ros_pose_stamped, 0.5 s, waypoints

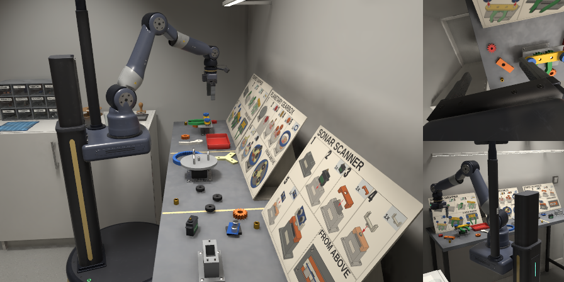R 537 123 154, -1 0 -100, -17 -99 0, 110. Base. Camera -73 -1557 529, 32 89 -33, 94 -35 -1
pose: {position: {x: 0.5365, y: 0.1226, z: 0.1544}, orientation: {x: 0.997, y: -0.083, z: -0.007, w: 0.001}}
gripper: {position: 0.1100}
base: {forward: 0.0000, left: 0.0000, turn_left: 0.000}

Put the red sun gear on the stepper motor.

pose: {position: {x: 0.5440, y: 0.1192, z: 0.1460}, orientation: {x: 0.993, y: -0.120, z: -0.004, w: 0.002}}
